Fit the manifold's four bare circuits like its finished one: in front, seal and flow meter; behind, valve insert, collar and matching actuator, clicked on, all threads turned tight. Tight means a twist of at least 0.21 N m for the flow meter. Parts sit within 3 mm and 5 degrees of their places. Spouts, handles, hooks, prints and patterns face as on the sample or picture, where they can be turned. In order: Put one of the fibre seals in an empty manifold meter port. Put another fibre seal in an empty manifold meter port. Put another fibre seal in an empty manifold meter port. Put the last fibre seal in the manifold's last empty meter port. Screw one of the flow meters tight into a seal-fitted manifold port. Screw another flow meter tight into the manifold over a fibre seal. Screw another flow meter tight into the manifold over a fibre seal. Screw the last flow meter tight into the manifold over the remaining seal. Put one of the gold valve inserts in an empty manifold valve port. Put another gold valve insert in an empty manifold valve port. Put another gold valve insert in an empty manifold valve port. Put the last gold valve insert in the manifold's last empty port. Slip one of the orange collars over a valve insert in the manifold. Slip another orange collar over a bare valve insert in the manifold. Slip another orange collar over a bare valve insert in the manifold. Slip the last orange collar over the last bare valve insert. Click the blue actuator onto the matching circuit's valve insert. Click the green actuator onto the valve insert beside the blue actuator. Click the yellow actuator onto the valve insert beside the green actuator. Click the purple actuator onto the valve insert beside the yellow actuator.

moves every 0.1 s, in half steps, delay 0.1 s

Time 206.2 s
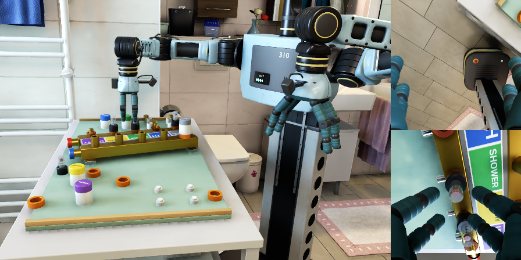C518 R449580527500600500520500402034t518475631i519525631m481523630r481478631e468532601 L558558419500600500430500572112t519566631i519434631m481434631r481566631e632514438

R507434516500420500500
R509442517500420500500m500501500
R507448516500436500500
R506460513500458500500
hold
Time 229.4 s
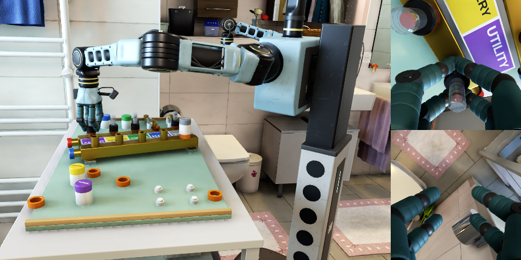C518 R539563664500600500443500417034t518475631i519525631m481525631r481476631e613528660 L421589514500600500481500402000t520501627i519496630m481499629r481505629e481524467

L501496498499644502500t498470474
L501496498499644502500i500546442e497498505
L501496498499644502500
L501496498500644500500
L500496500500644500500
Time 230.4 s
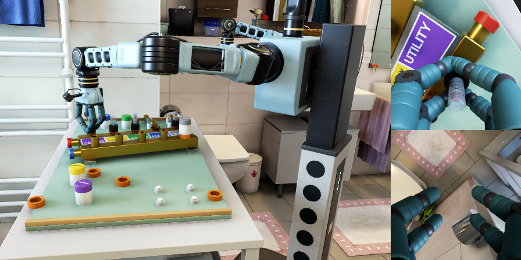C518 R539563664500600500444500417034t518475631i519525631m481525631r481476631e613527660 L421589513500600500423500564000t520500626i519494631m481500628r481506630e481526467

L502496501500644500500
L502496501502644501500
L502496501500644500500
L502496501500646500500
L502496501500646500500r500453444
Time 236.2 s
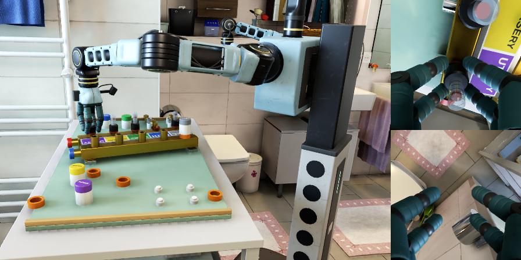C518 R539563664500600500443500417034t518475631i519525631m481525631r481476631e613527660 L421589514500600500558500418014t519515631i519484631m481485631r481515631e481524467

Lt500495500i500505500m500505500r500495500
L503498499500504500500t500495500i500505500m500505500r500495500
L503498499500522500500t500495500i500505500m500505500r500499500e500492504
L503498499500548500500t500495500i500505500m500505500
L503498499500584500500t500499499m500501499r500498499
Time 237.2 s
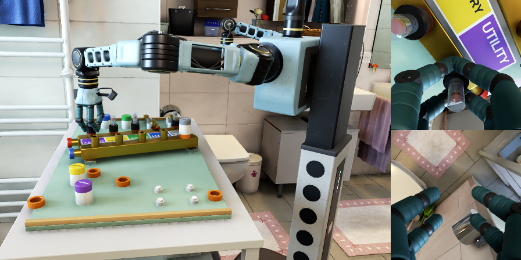C518 R539563664500600500443500417034t518475631i519525631m481525631r481476631e613527660 L421589514500600501470500404000t520500627i519495630m481499628r481504630e481524467

L503496499500644500500e500496504
L503496499500644500500
L503496499500644500500
L503496499499644502500r500453442
L503496499499644502500i500547441
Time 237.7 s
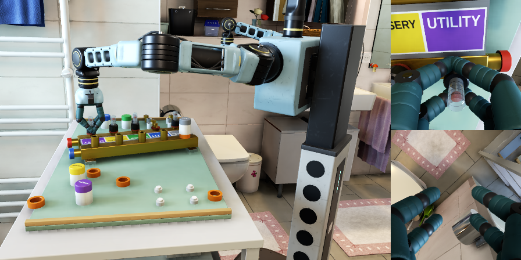C518 R539563664500600500443500417034t518475631i519525631m481525631r481476631e613527660 L421589514500600500403500477000t520500627i519494631m481499628r481505630e481524467

L503496499499644502500
L503496499500644500500m500541448
L502498501500644500500i500548440m500541449e496500507
L502498501500644500500
L502498501500644500500
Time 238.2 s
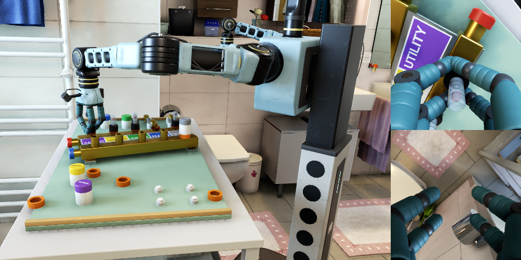C518 R539563664500600500444500417034t518475631i519525631m481525631r481476631e613527660 L421589513500600500431500572000t520500626i519493631m481501627r481506631e481526466

L502498501500644500500t498469473
L502496501500644500500r500452440
L502496501500644500500e501496503
L502498501500646500500
L502498501500646500500
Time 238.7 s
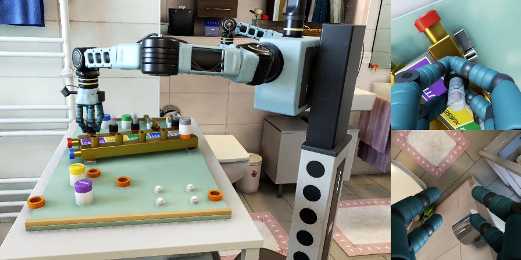C518 R539563664500600500444500417034t518475631i519525631m481525631r481476631e613527660 L421589513500600500527500596000t520499626i519493632m481501627r481507632e481526466

L503496502500644500500
L503496502500644500500r500451439
L503496502500644500500
L503498502500644500500
L503496502500642500500e501498503
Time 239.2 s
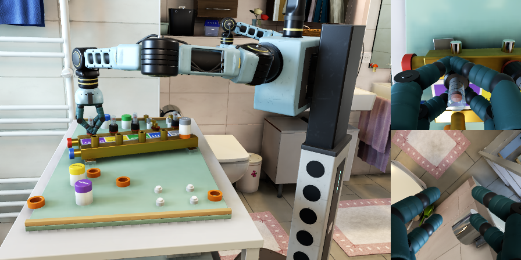C518 R539563664500600500444500417034t518475631i519525631m481525631r481476631e613527660 L421590513500600500597500525000t520499626i519493632m481501627r481508632e481526466

L503496502500628500500
L504496500500608500500
L504496500500570500500
L504496500500536500500
hold
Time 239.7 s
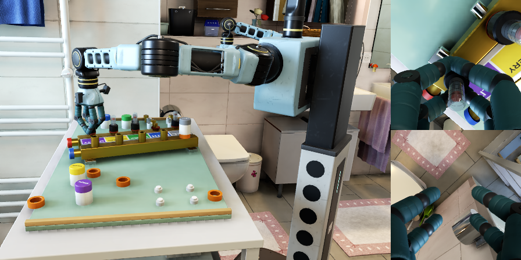C518 R539563664500600500443500418034t518475631i519525631m481525631r481476631e613528660 L421590513500600501587500450000t520499626i519493632m481501627r481508632e481527466

L504496500500504500500
hold
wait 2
Lt498472477i500547447m500538457r500452446
L504496500499494502500t499487491i500533474m500523481r500466473
L504496500499474502500t499507502i500504495m500496500r500494494
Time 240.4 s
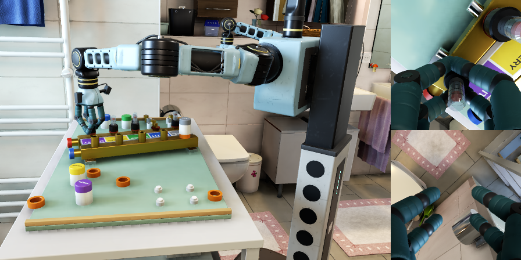C518 R539563664500600500443500417034t518475631i519525631m481525631r481476631e613528660 L421590513500600501585500447000t520500626i519493632m481501627r481508632e481527466

L504496500500450500500t499515504i500492499m500484504r500507499
L504496500500416500500t499514505i500492500
L504496500500386500500t499513504i500490502m500485504r500509502
L503498499500366500500t499505502m500489503e496496507
L502500501500360500500t499501500i500498500m500496501
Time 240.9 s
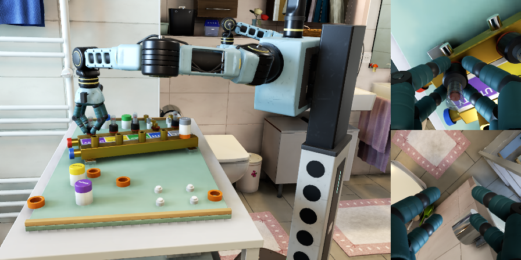C518 R539563664500600500443500417034t518475631i519525631m481525631r481476631e613528660 L421589514500600500600500496013t519515631i519486631m481486631r481514631e481527466

L502500501500358500500m500500501
L503498499502356501500m500502500
L503498499502356501500e498496503
L503498499500356500500
L503498499500356500500
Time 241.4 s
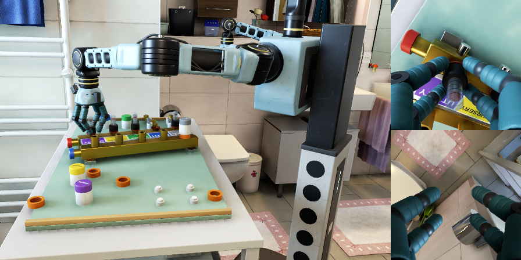C518 R539563664500600500444500417034t518475631i519525631m481525631r481476631e613527660 L421589514500600501555499583014t518515631i519485631m481484632r481515631e481526466

L501498498500356500500
L501498498500356500500
L503498499500356500500e501494503
L503500499500356500500
L503498499500356500500
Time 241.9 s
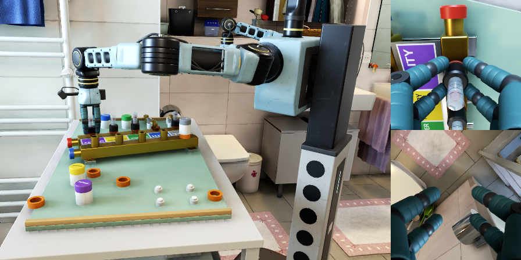C518 R539563664500600500444500417034t518475631i519525631m481525631r481476631e613528660 L421589514500600500456500590014t518515631i519485631m481484632r481515631e481526466

L503498499500356500500
L503498499500356500500
L503500499500356500500e500492504
L503500499500356500500
L503498499500356500500
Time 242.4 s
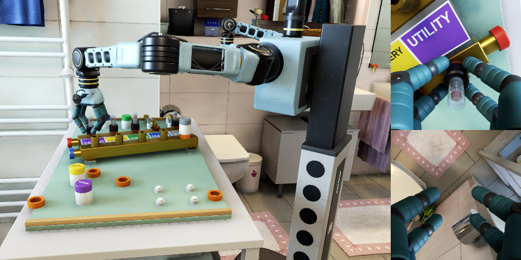C518 R539563664500600500443500417034t518475631i519525631m481525631r481476631e613527660 L421589514500600500400500507014t518515631i519485631m481484632r481515631e481525466

L503498499500356500500
L501498498500356500500
L501498498500356500500
L501498498502358501500e496494507
L503498499502358501500
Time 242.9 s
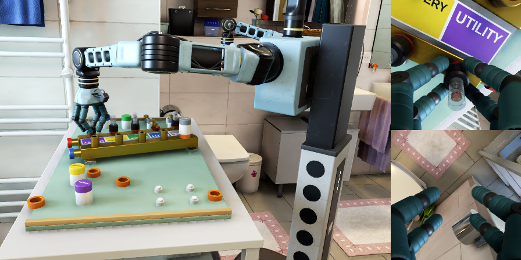C518 R539563664500600500443500417034t518475631i519525631m481525631r481476631e613527660 L421589514500600500443500418014t518515631i519485631m481484632r481515631e481525467

L503498499502356501500
L503498499500358500500
L503498499501372498500
L503500499501392498500
L503500499500430500500
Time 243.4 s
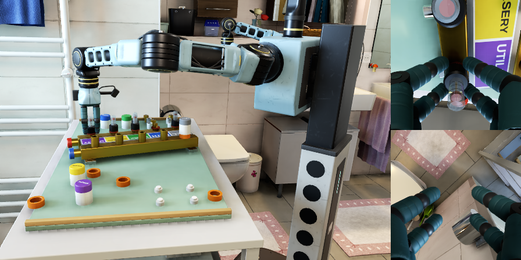C518 R539563664500600500443500417034t518475631i519525631m481525631r481476631e613527660 L421589514500600500538500407014t518515631i519485631m481484632r481515631e481524467

L503498499500464500500
hold
hold
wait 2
Lt500495500i500504500m500506499r500494499
hold
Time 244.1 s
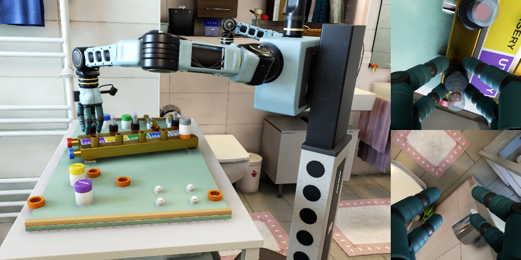C518 R539563664500600500443500417034t518475631i519525631m481525631r481476631e613527660 L421589514500600500558500418014t518515631i519485631m481484632r481515631e481524467

Lt500495500i500504500m500506500r500494500
L501498498499504502500t500495500i500504500m500505500r500501500
L503498499499522502500t500495500i500504500m500505500r500501500
L503498499500548500500t500495500i500504500m500500499e500492504
L503498499500584500500t500501500i500505500m500499500
